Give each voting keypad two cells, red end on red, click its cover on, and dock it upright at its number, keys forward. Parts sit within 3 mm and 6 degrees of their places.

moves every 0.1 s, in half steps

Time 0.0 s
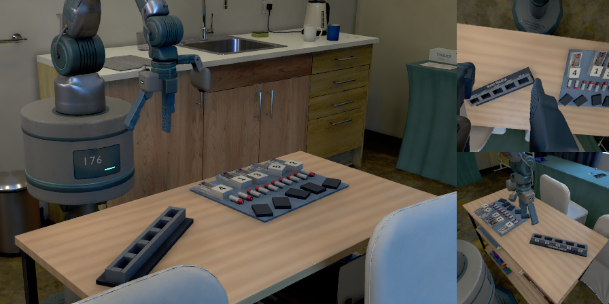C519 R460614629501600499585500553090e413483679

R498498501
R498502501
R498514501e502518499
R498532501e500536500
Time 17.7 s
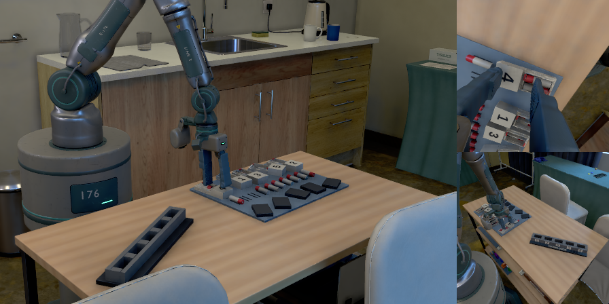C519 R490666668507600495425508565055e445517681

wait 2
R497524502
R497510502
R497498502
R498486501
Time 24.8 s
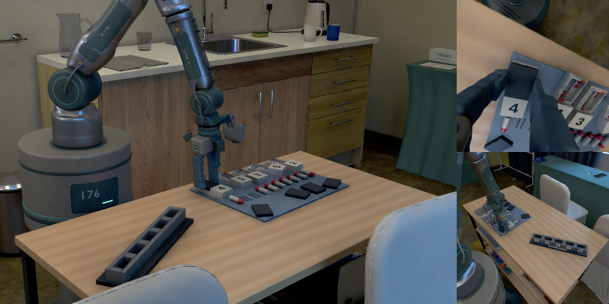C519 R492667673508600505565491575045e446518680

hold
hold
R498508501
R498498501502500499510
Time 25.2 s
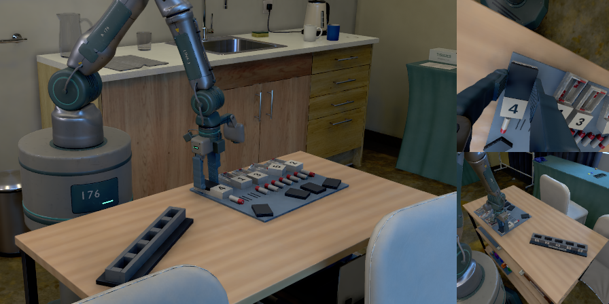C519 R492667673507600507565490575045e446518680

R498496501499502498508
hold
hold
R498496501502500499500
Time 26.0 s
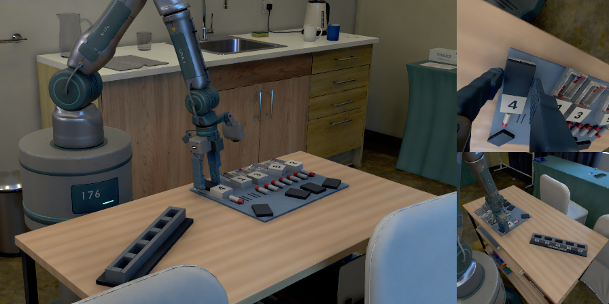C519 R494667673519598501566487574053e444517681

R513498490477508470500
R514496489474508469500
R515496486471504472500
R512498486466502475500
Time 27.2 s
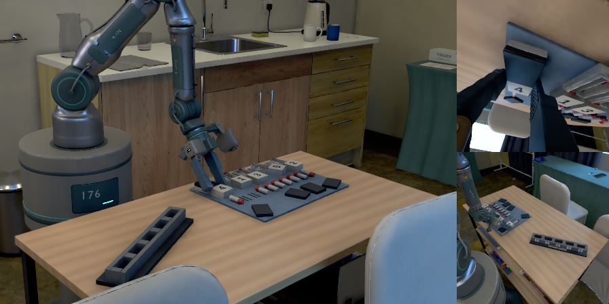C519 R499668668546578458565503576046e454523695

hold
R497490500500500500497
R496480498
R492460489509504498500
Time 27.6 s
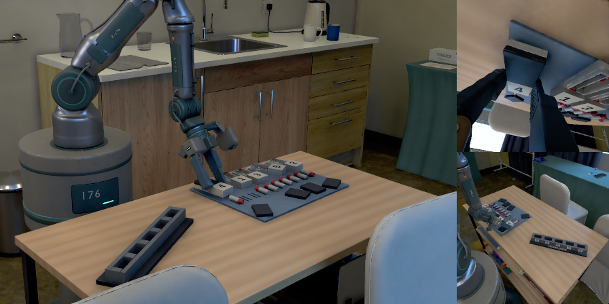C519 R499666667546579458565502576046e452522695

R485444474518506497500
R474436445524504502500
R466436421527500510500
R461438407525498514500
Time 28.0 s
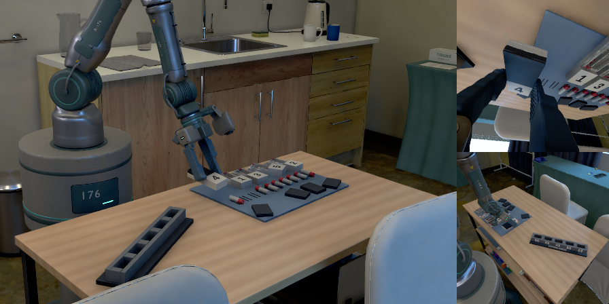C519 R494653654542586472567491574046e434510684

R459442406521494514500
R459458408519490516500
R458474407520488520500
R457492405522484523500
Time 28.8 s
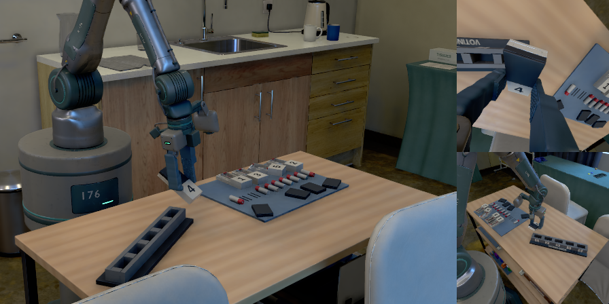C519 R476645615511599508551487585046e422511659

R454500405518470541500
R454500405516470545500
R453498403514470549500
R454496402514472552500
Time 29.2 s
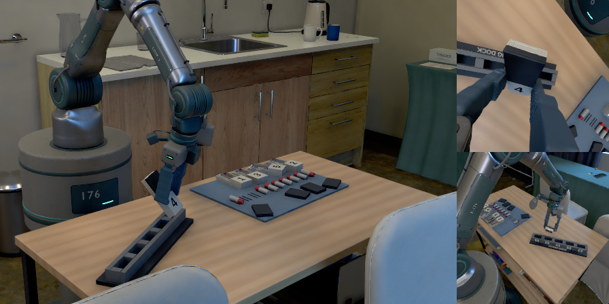C519 R467645597481596519537489592046e431524643

R454496402515476556500
R455500404511480559500
R458504407509484558500
R463508418505490554500
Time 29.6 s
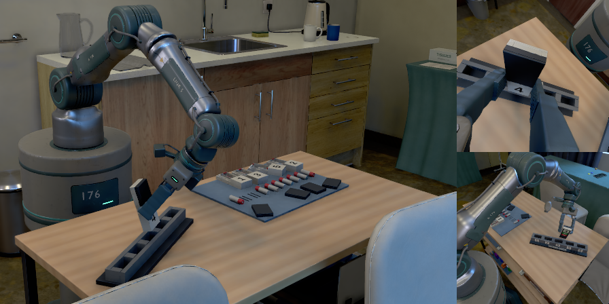C519 R456644574439576523528493596046e442546627

R471514432502496543500
R482514456500498530500
R489510476499500518500
R496508491497500510500
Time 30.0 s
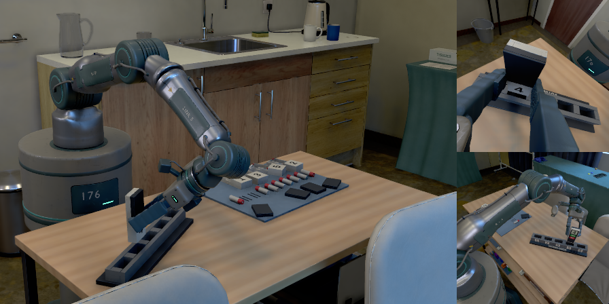C519 R452647565426563523529498596046e446565619

R499508498498498504500
hold
R500502503
hold
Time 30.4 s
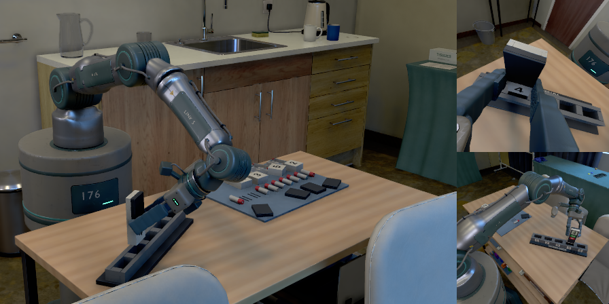C519 R452648565425562522528499596046e447567619

hold
hold
hold
R500498503
hold
hold
R500496503
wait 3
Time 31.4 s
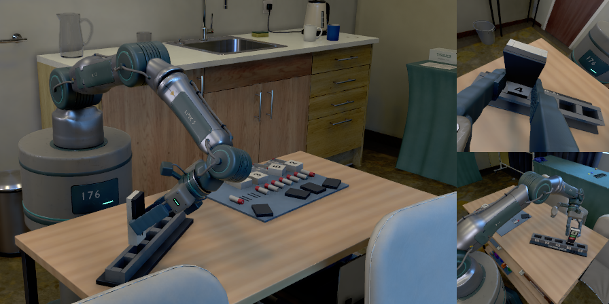C519 R452648565425563522528499596046e447567619

R497502502498500501500
R497506502497500502500
R498508501497500502500
R498506501
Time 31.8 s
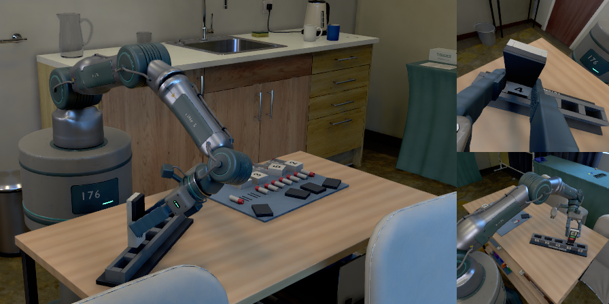C519 R452650565424562521528501596046e448568619

R498502501
hold
R498498501
hold
hold
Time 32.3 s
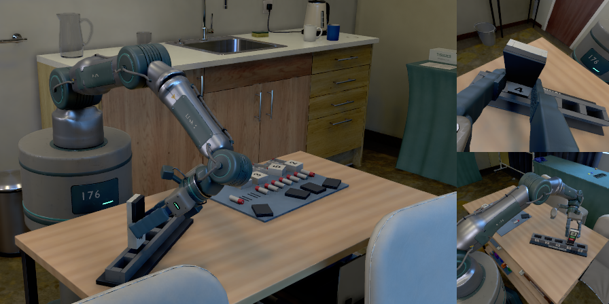C519 R452650565424562521528501596046e448569619

hold
R498498501
R498504501
R498508501
R498508501
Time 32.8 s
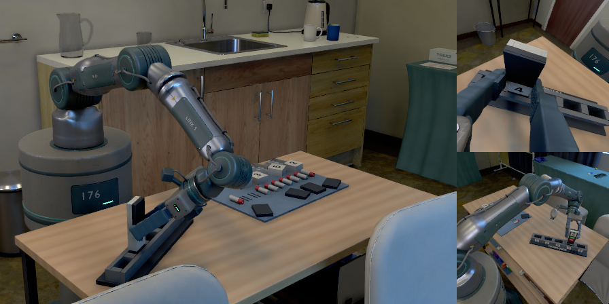C519 R452652565424562521528501596046e448570619

R498508501
R497508502
R497508502
R497508502
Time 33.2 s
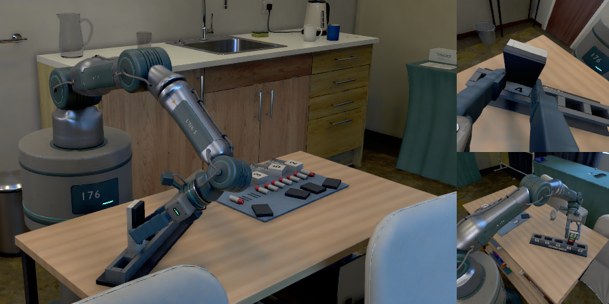C519 R452654565424562521528501596046e448571618

R498508501
R498508501
R498508501
R498510501
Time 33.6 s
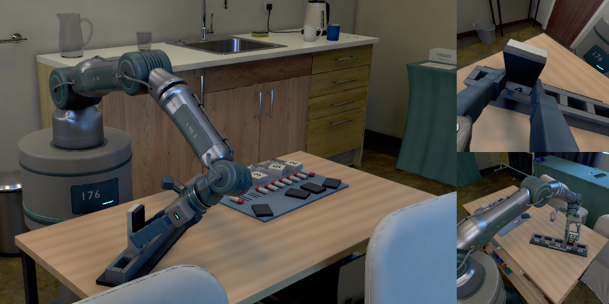C519 R452656565424562521528501596046e448572618

R498510501
R498510501
R497508502
R497508502
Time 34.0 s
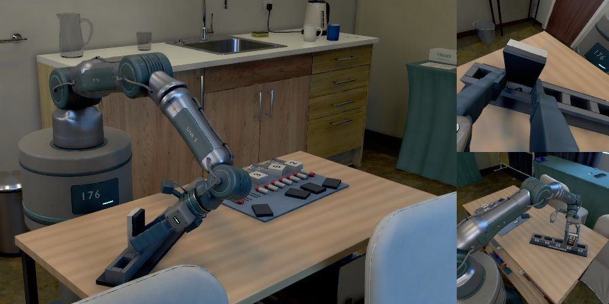C519 R452659565424562521528501596046e449574618

R498506501500500500506
R498504501
hold
hold
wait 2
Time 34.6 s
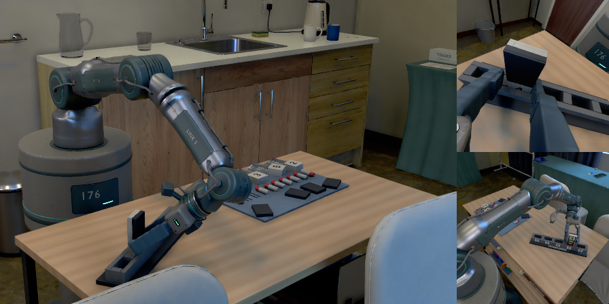C519 R452660565424562522528501596052e449575617

R501494502
R508488501
R520476497
R532466496497500500500
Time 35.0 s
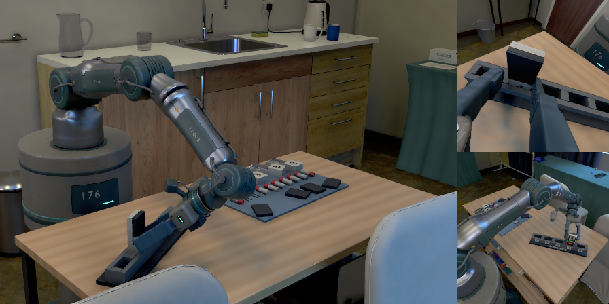C519 R455657564424562521528501596052e450576618

R538474507489502498500
R540490527476506495500
R553500560456518491500
R570500587437530482505
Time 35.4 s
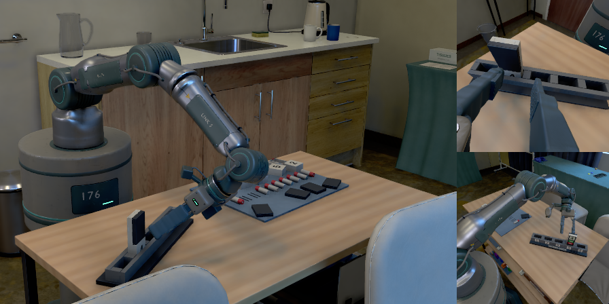C519 R466655572429569513537521591052e453569624

R575500604432540476500
R570500607433548470500
R566502605438556464500
R569502606443562457500
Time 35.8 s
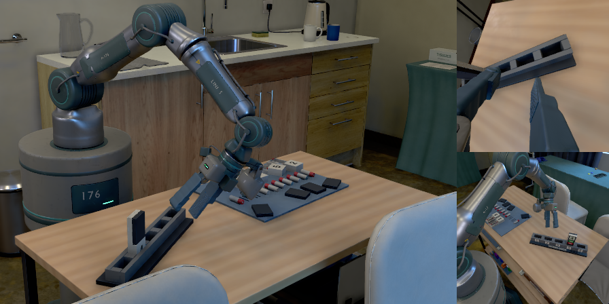C519 R481656594447585498571545554057e455546641

R569502606450568453500
R569500606456574451500
R570500607463578448500
R570500607470580447500
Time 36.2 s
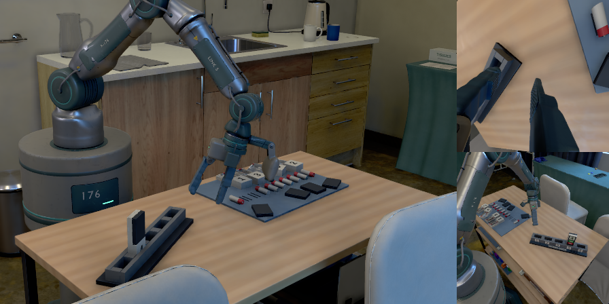C519 R496657616476597490597523496057e451531656

R570504607480582447500
R568508604489582448500
R559518593498574454500
R550526577502562463500
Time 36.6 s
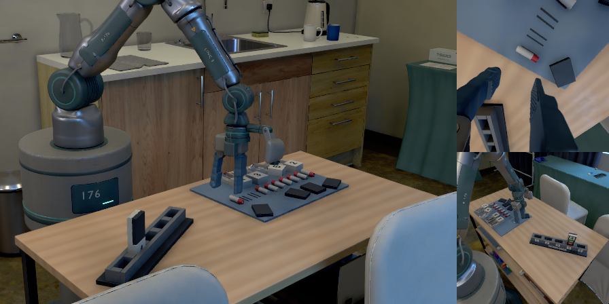C519 R510660637504599488582490444057e449524668

R535522554504544475500
R521514534505528484500
R508508514
R501506504
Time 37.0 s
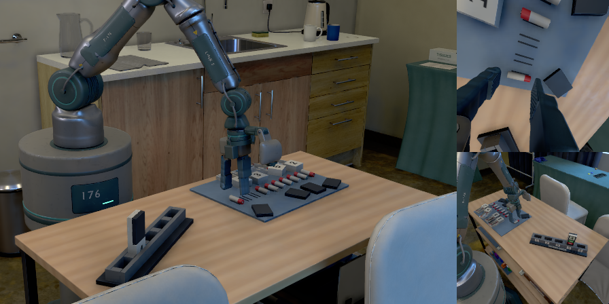C519 R514663643511599489570484430057e451524671

R498502501500500500500
R497498500
hold
hold
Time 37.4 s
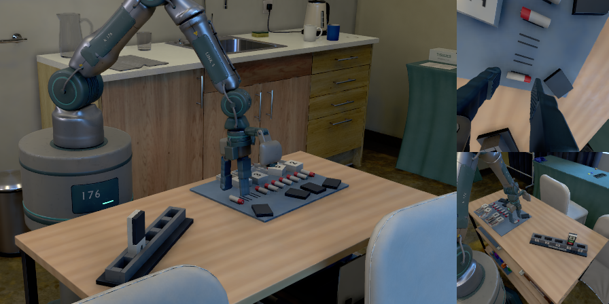C519 R514663643511599489570484430057e451524671

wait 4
R497496500
hold
hold
hold
R498508501
R498516501
R498522501
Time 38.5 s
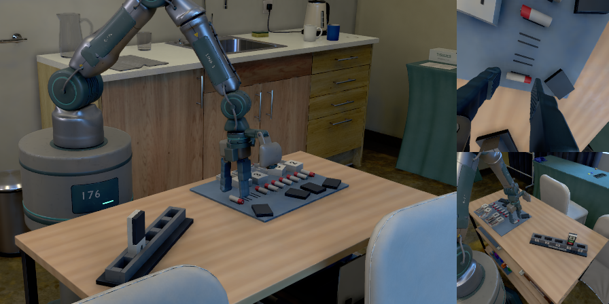C519 R514665643511599489570484430057e452526671

R497522500
R497514500
R497506500
hold
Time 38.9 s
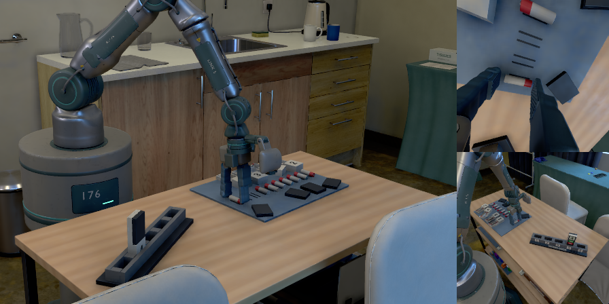C519 R514669643511599489570484430057e454527670

hold
R498496501500500500488
hold
hold
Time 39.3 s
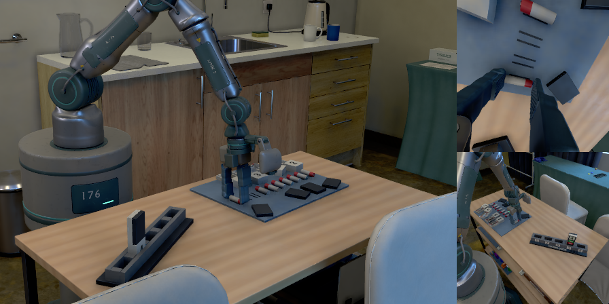C519 R514669643511599489570484430048e454528670

hold
hold
hold
R498474514
R500452533
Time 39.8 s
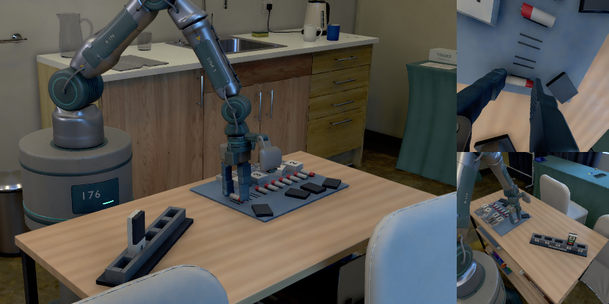C519 R514668644511599489570484430048e453527671

R503440565499500498500
R505448591
R508466604
R506486605500500500500
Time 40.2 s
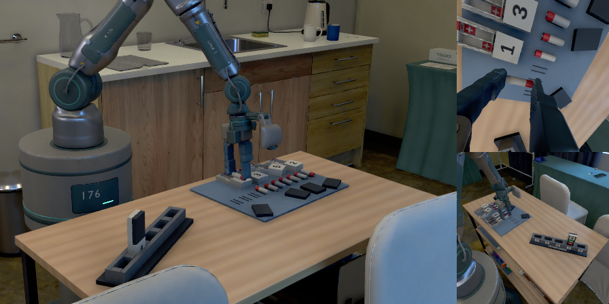C519 R516657663512599488570483430048e449520681

R508500604
R508504604
R507510602500500497500
R505516596
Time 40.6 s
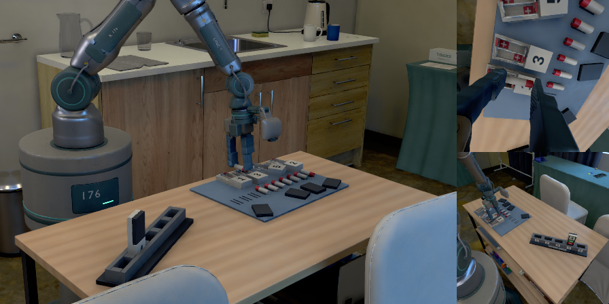C519 R518659682512598488570482430048e450520692

R502514573
R502508546
R500504520
R499504506
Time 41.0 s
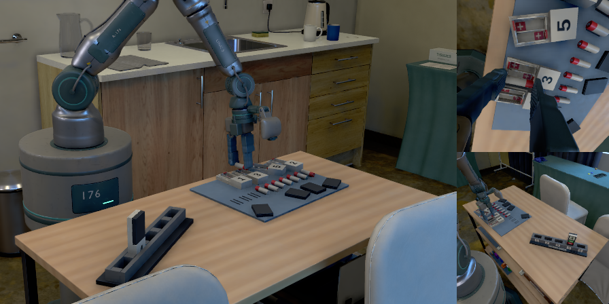C519 R519662693513598488569482430048e452522698

hold
hold
hold
R498502501500498500500
R501508502
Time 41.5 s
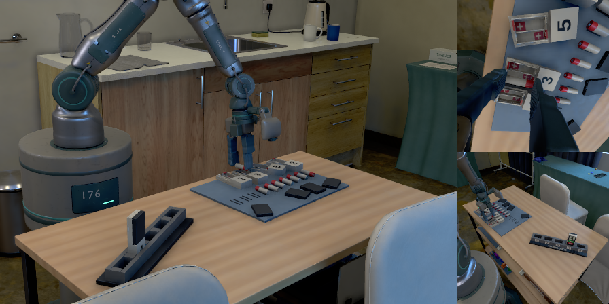C519 R519662693513598488570482431048e453522698

R501512502498498501500
R498512501
R497508502
R497504500502500499503
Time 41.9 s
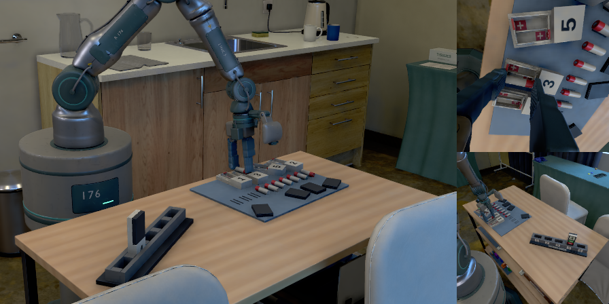C519 R519665693512598488571483431048e455524699

hold
R497500500500500500500
hold
hold
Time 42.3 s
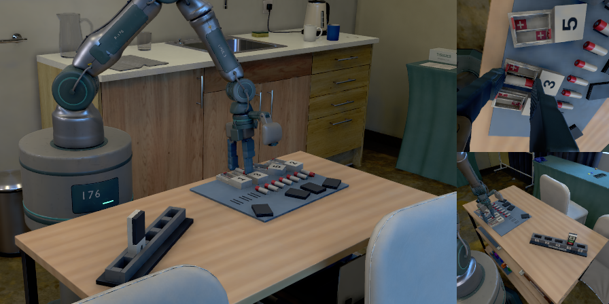C519 R519666693512598488571483431051e455524698

hold
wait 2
R500476500500500500506
R500456497
R505446484
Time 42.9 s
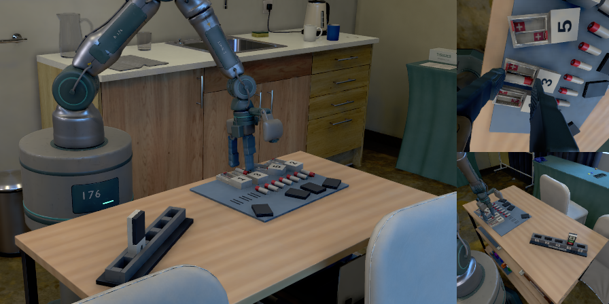C519 R520662693512598488571483431051e453522698

R512456463
R529478428500502500500
R540500400
R545522386503502500500
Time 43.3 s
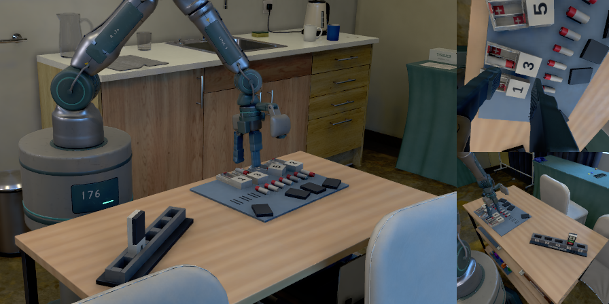C519 R524656683512599488570483431057e453522691

R543530393503502500500
R532526419500502500500
R517516450
R506506478
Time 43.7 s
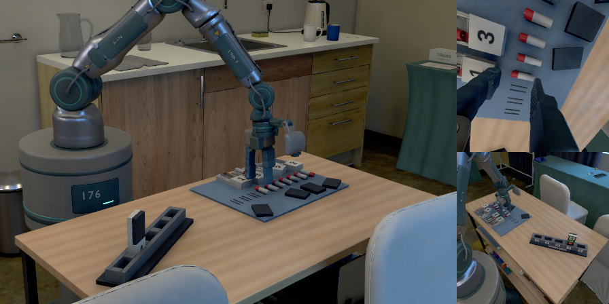C519 R532662663511599490569485430057e459530681

R501504494
hold
R498500501
hold
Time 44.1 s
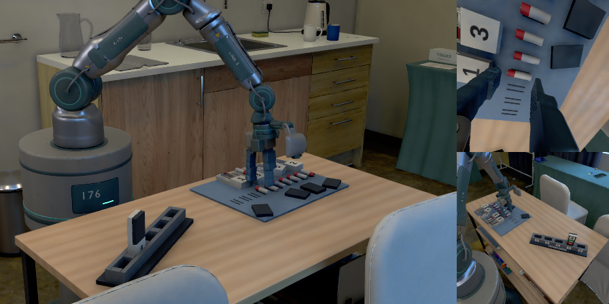C519 R533663661512599489569484430057e460530681

hold
R497506500
R497516500
R497522500
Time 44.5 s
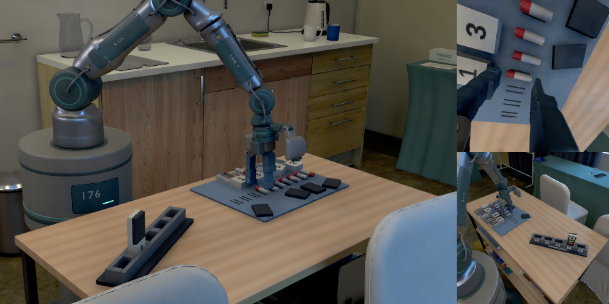C519 R533666661512599489569484430057e461531681

R498520501
R498514501500498500500
hold
R497498500
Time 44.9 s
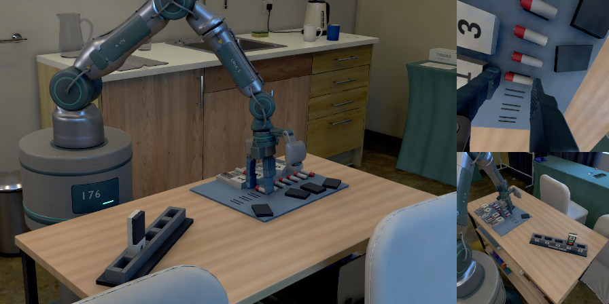C519 R533669661512599489570484430057e463533680

hold
R497498500500500500489
R498498501
hold
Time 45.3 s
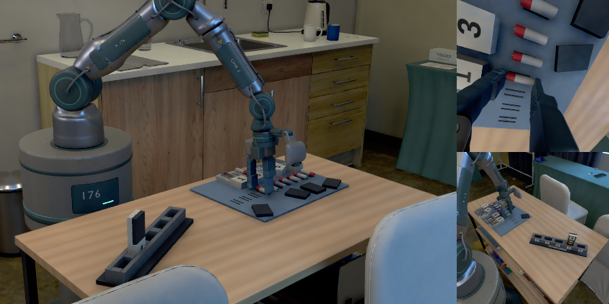C519 R533669661511599489570484430048e463534680

hold
hold
R497496500500500500497
hold
hold
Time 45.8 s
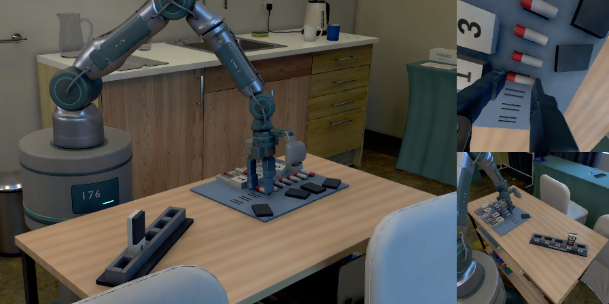C519 R533669661511599489570484430048e463534680

hold
R494474515
R487452530
R477438557499500498500
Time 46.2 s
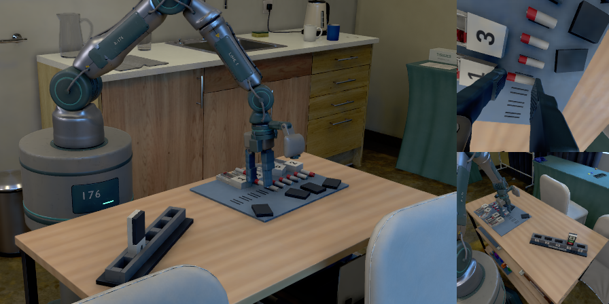C519 R532664664511599489570484430048e460530682

R471446579
R468468591499500498500
R467492592
R467512590
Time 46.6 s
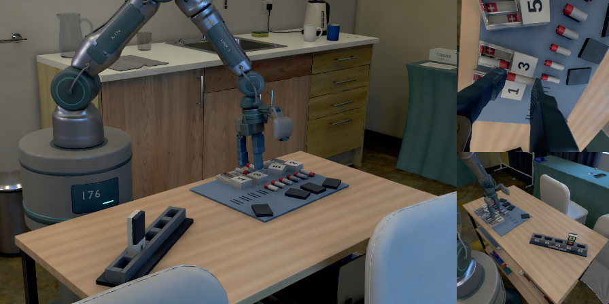C519 R525658684513598488570483431048e454523692

R469516583500500500500
R475514564
R486508541
R492504519
